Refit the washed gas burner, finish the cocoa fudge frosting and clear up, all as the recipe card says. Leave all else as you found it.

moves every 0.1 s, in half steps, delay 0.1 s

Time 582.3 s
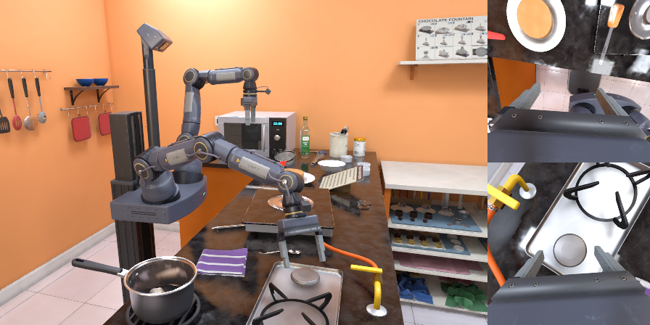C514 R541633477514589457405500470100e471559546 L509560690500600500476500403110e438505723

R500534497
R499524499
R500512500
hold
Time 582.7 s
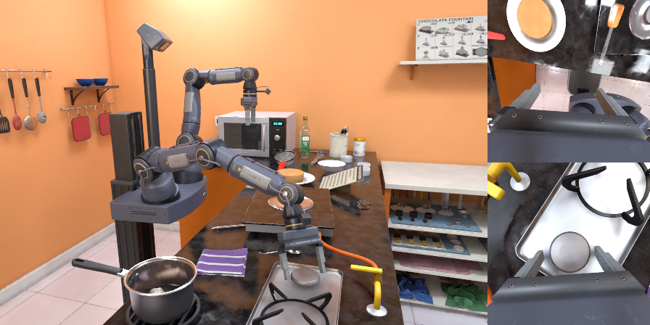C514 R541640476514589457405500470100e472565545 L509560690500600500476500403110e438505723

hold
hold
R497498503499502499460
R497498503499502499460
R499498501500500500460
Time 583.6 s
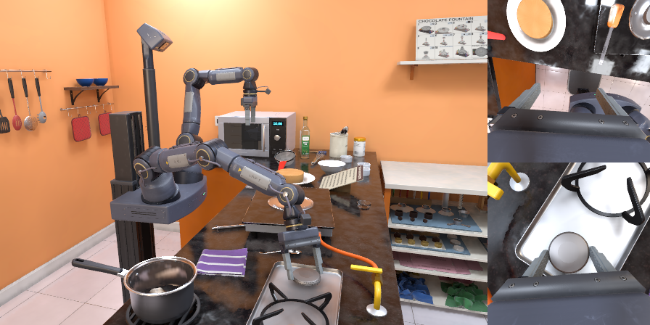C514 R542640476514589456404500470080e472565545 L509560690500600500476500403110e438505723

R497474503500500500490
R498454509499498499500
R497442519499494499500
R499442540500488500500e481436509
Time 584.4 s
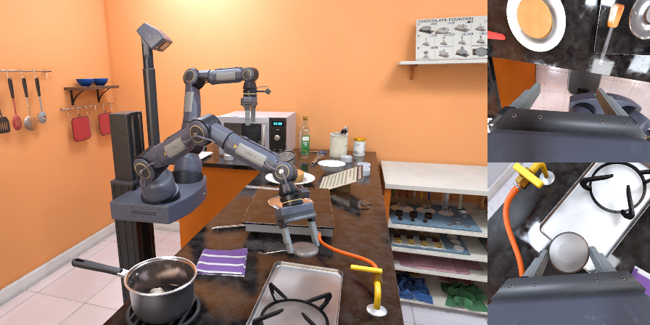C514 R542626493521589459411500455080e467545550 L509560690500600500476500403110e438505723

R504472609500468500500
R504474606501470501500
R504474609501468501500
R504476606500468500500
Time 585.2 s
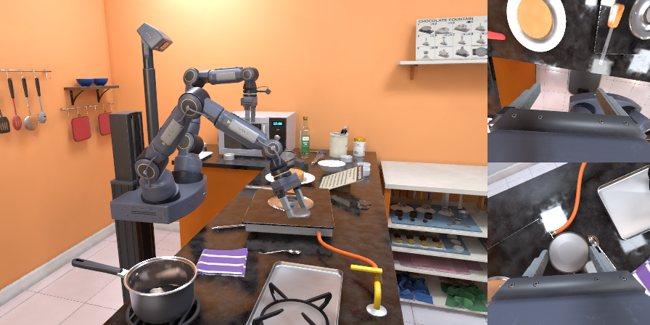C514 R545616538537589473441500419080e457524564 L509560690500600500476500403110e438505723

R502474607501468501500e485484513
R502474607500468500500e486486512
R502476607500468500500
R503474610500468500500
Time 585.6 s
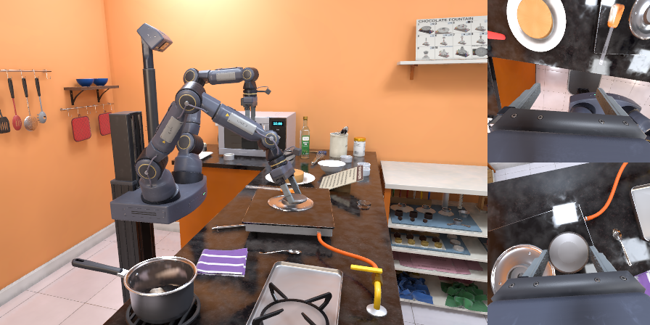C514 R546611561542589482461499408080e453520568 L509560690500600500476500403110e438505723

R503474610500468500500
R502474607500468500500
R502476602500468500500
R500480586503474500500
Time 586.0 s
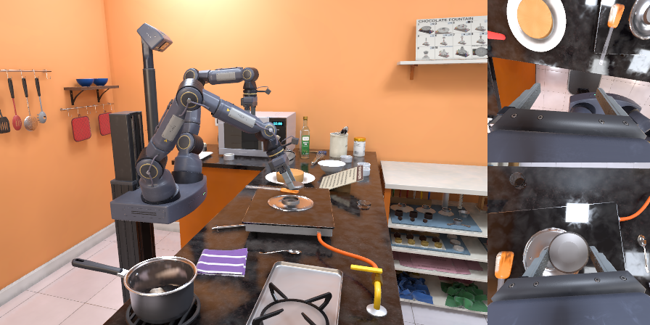C514 R547605584545589492484499401080e453517572 L509560690500600500476500403110e438505723

R500484562503482500500
R499490534500490500500
R498496514
hold
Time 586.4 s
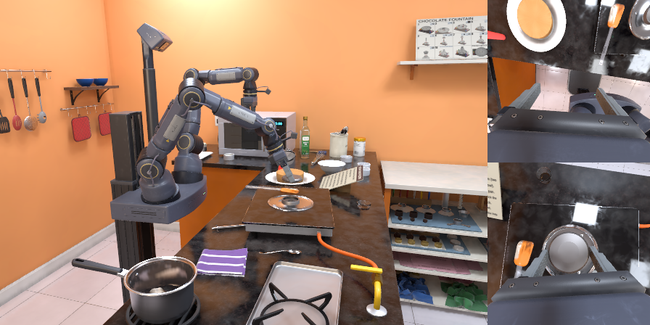C514 R547603596545589498496499400080e453517575 L509560690500600500476500403110e438505723

hold
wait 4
R497498497
hold
hold
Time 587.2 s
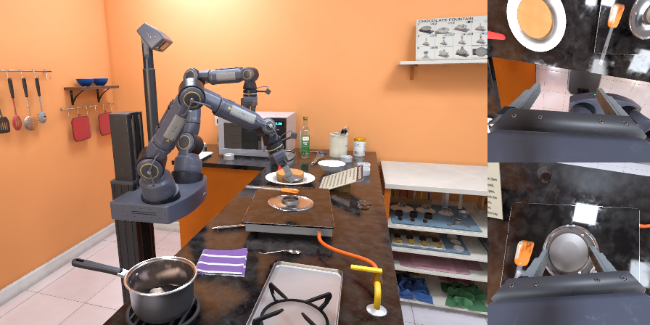C514 R547603596546589498496499400080e453517575 L509560690500600500476500403110e438505723

hold
R497512497496500499500
R497530497490498499500
R496556499482498499500
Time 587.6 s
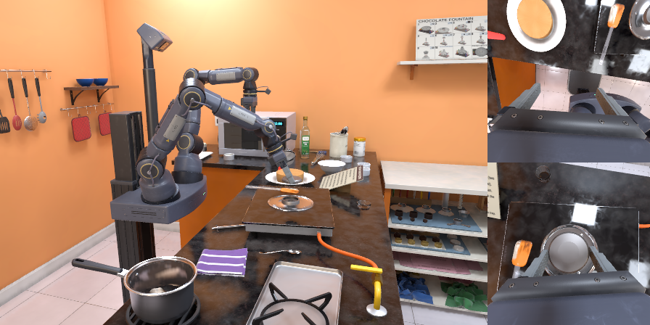C514 R547605595546589496496497400080e454517575 L509560690500600500476500403110e438505723

R494574497477500501500
R494562497483500501500
R496542499
R496524499
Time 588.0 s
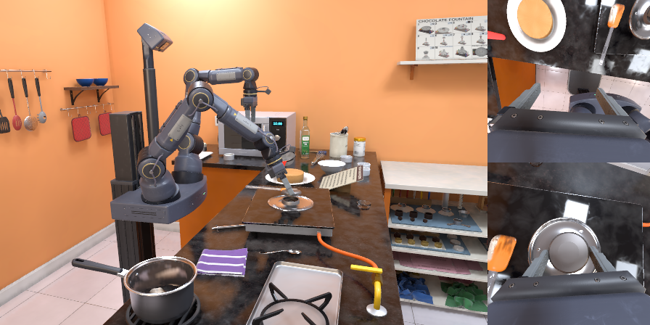C514 R547618595545588485497485401080e460520584 L509560690500600500476500403110e438505723

R497518500
R497508500
hold
R499498504
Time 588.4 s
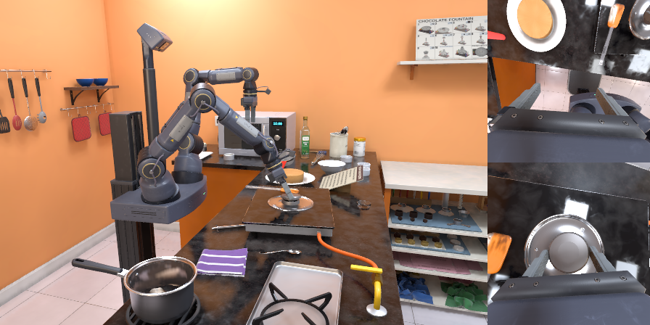C514 R547622595545588485497485401080e462521585 L509560690500600500476500403110e438505723

R497498506
R497500506506500500500
R497502503511500499500
R499502501514498499500
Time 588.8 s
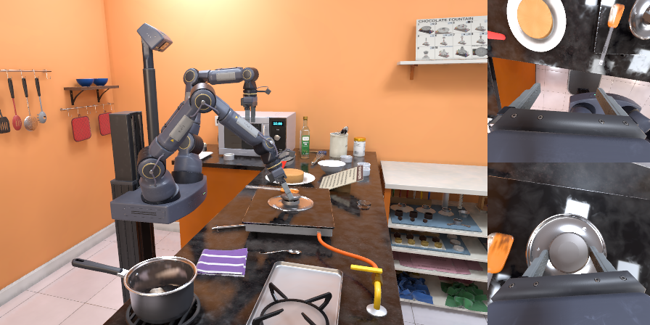C514 R547622596545588487496487401080e462521585 L509560690500600500476500403110e438505723

R499502501514498499500
R499500499514500499500
R499500499513500498500
R499500499508500500500
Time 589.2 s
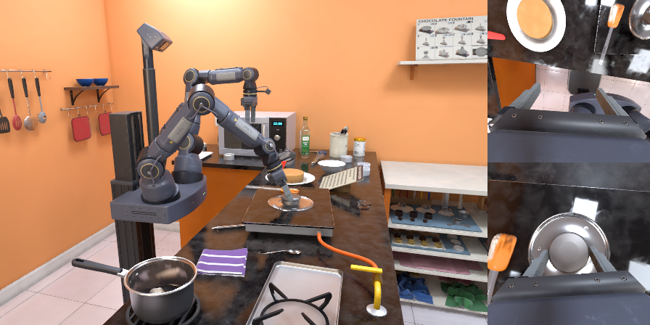C514 R547623596545589496497498400080e462522579 L509560690500600500476500403110e438505723

R499502499
R499502499
R498502496
hold
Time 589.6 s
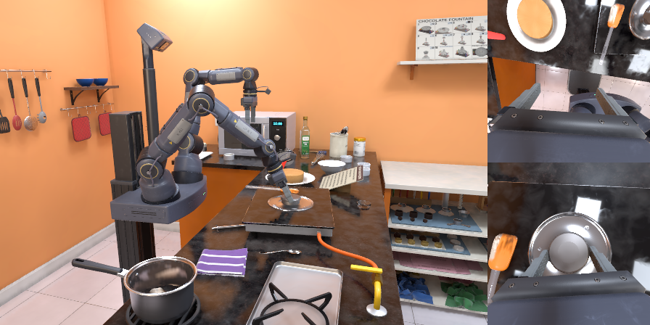C514 R547624595545589499497500400080e462523577 L509560690500600500476500403110e438505723

hold
hold
R499502499500500500518
hold
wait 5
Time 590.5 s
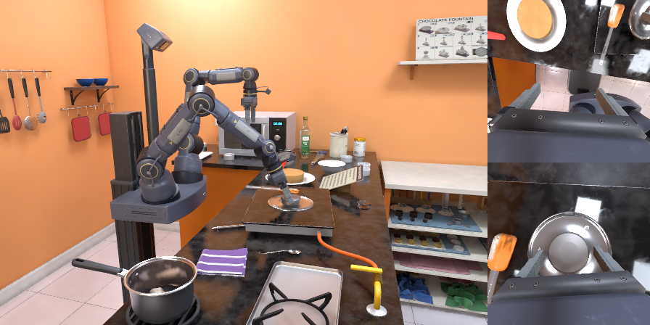C514 R547624595545589499497500400098e462523576 L509560690500600500476500403110e438505723

hold
R496488499
R496474499
R493456496501502499500
R491438489
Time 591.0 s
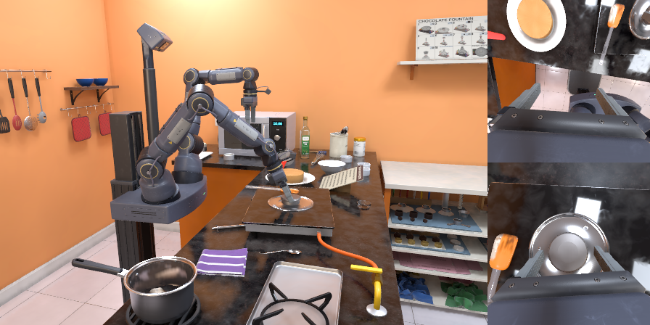C514 R546622595545589499497500400098e461522576 L509560690500600500476500403110e438505723

R487440469499506499500
R484462440497514497500
R482484413497518494500
R482498398495520493500e475492474
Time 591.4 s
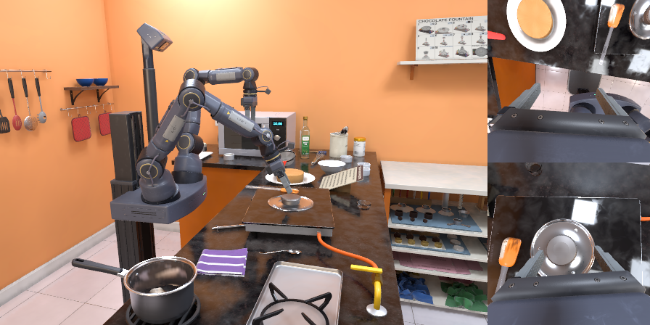C514 R544611588546588496492499400098e453517573 L509560690500600500476500403110e438505723

R479502386495524493500
R480502388497524494500
R479502389497524494500
R479504389495524493500
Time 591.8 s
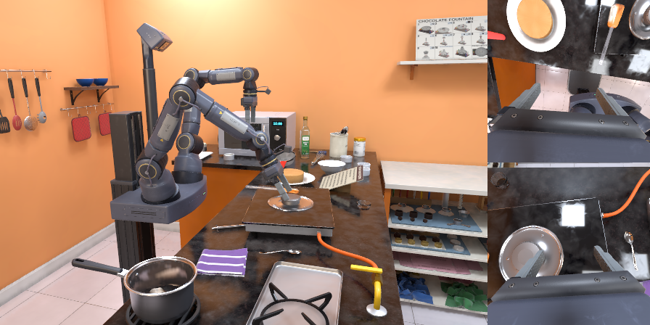C514 R540611566549586486476498403098e448516568 L509560690500600500476500403110e438505723

R479504389495524493500
R479502389495522493500
R478502388495522493500
R478502388495524493500
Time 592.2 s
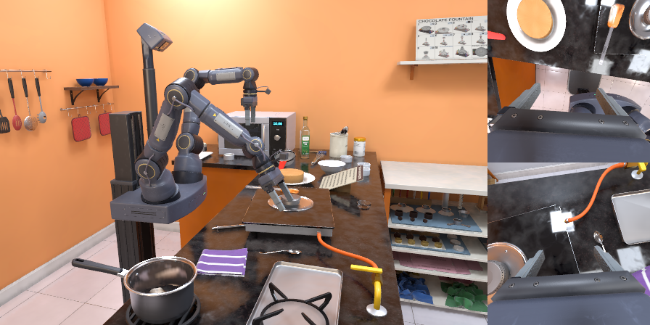C514 R536612542550583475460497409098e445516564 L509560690500600500476500403110e438505723

R479502392497524494500
R479502392496524496500
R478504391494524495500
R479502392495522493500
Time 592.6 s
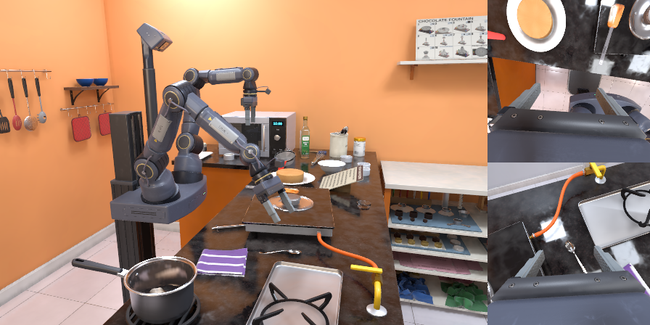C514 R532613518547581464444496417098e445518560 L509560690500600500476500403110e438505723

R476502389495522493500
R478502388495524493500e505528464
R478502393495524493500
R478502393495522493500
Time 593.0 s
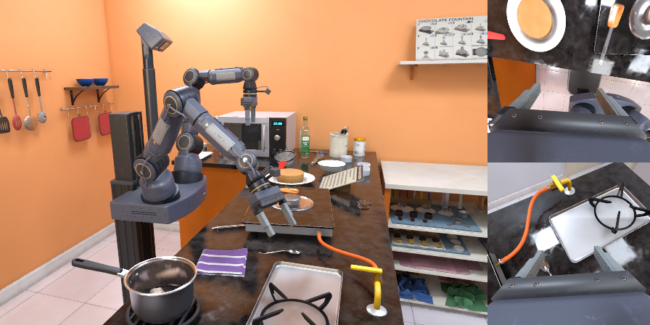C514 R527614494544577454430497428098e447523554 L509560690500600500476500403110e438505723

R476500392495522493500
R476502392495524493500
R478502393495524493500
R478502393495522493500
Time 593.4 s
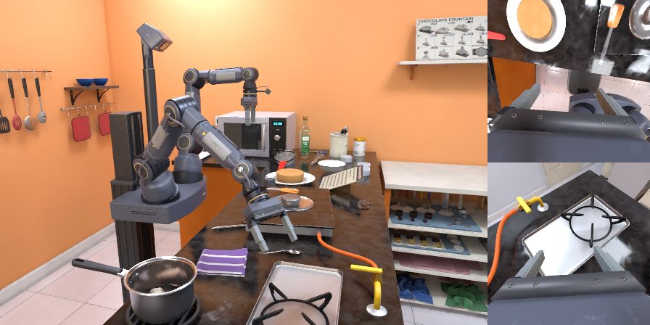C514 R523615471539574445419498441098e448530546 L509560690500600500476500403110e438505723

R482500413497518494500
R486500438497514497500
R491498465497508497500
R495498487
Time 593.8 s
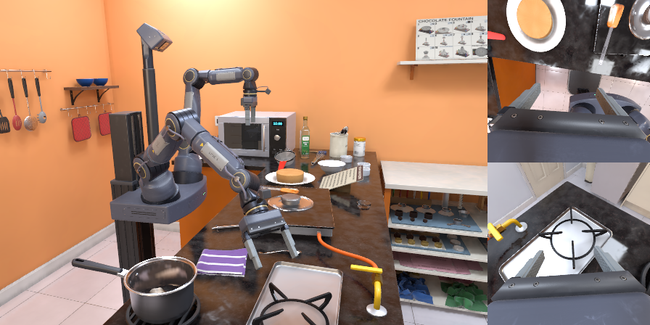C514 R519616452533571438412500453098e450540539 L509560689500600500476500403110e438505723

hold
hold
hold
hold
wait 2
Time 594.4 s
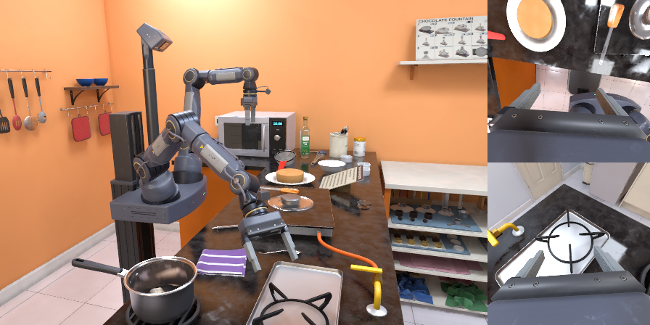C514 R519616450533571437411501454098e450541538 L509560690500600500476500403110e438505723

R499498504
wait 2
R499496501
hold
R499500501500500500460
R499510501500500500460
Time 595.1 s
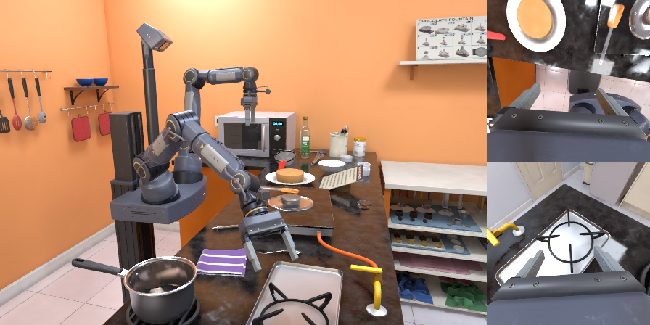C514 R519616451533571437411501454098e450540538 L509560690500600500476500403110e438505723

R500526497500502500460
R503548494
R504560493500502500500
R504560493499502501460
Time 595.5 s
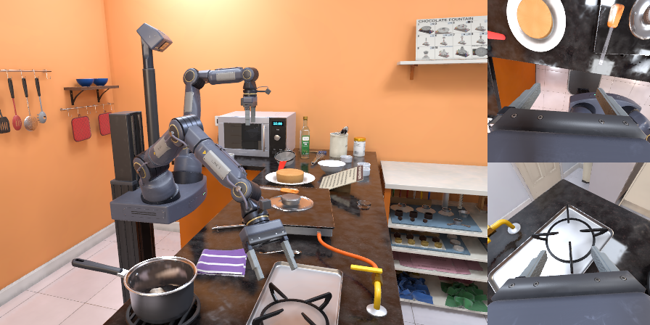C514 R520624450532571437411500455080e453544538 L509560690500600500476500403110e438505723

R504546493499500501460
R504534496
R498524496
R500512497
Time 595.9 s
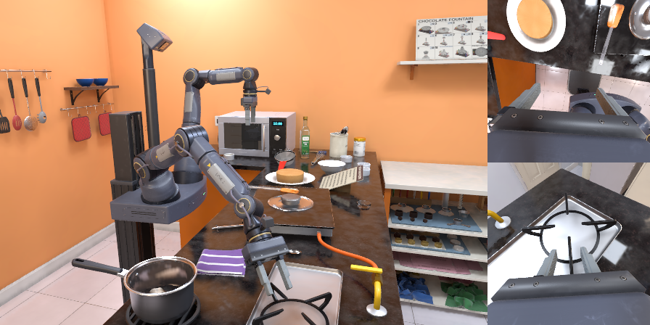C514 R520634448531571437411499455038e457552536 L509560690500600500476500403110e438505723

hold
hold
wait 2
R497496503500500500467
hold
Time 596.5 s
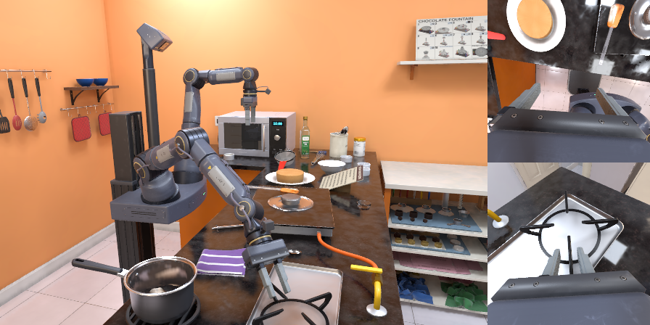C514 R521635447531571437411499455033e457554535 L509560690500600500476500403110e438505723

R499498501
hold
hold
hold
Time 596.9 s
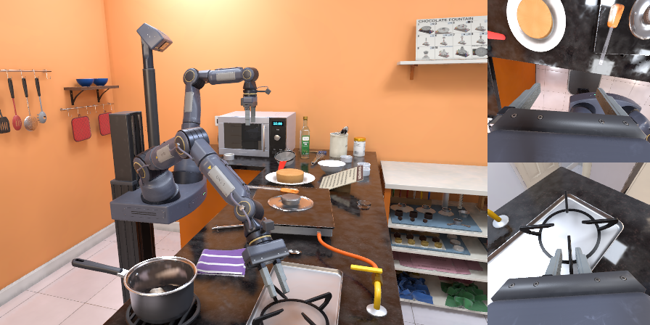C514 R521635448531571437411499455019e457554535 L509560690500600500476500403110e438505723

hold
hold
R499494501
R499480501
R499462501
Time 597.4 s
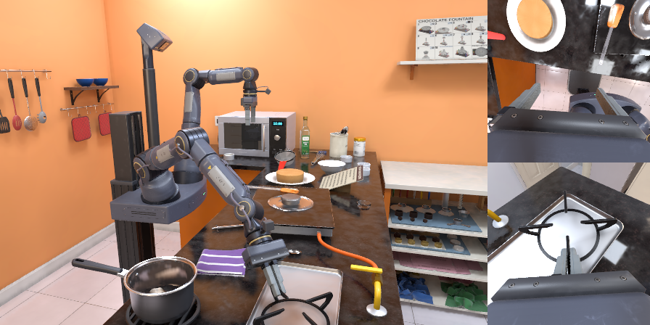C514 R521635448531571437411499455005e457553535 L509560690500600500476500403110e438505723

R500442506
R501432517498496496500
R503434538498486496500
R507444563499478499500
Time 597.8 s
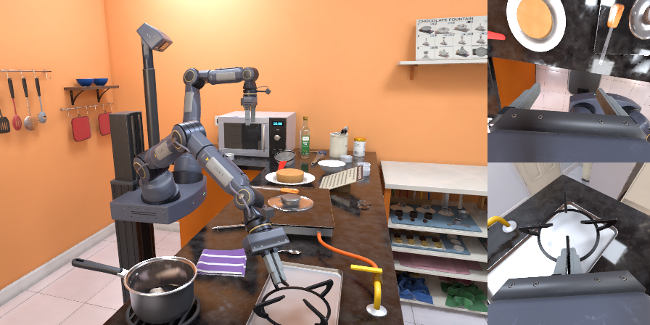C514 R521625449532571438411500454005e454547537 L509560689500600500476500403110e438505723

R511454586499470501500
R513462598500466500500
R514464604499464499500
R514466604499462499500
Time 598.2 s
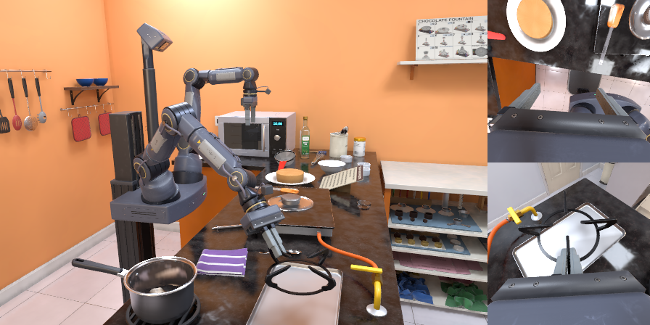C514 R523615466545571446423500437005e445533541 L509560690500600500476500403110e438505723

R514464610499460499500
R512464608500462500500
R512464608500462500500
R512468606501464499500e449486494
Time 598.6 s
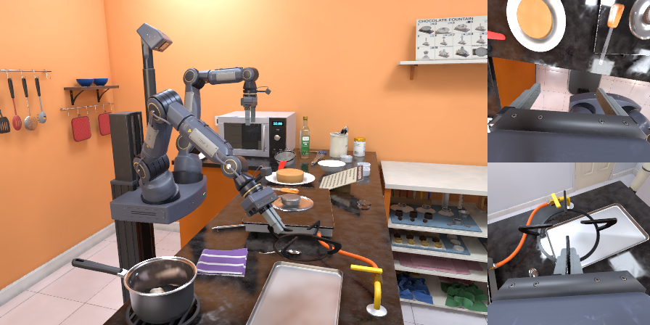C514 R526608488558571460443500418005e435524544 L509560690500600500476500403110e438505723

R512470608500462497500
R511476607499462499500
R510482611499462499500
R510488611501462499500
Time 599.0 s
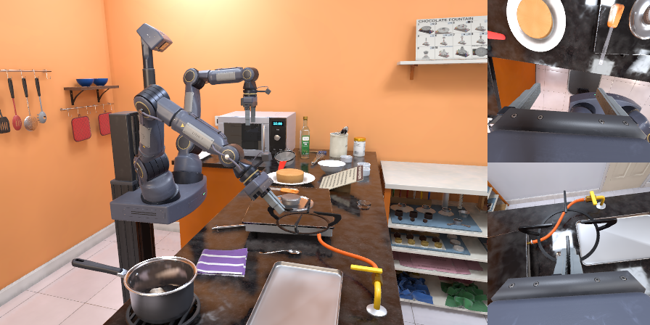C514 R529603511567571477468500405005e425521543 L509560690500600500476500403110e438505723

R510494609501464499500
R510498611501462499500
R510504611500462497500
R507508612501462499500
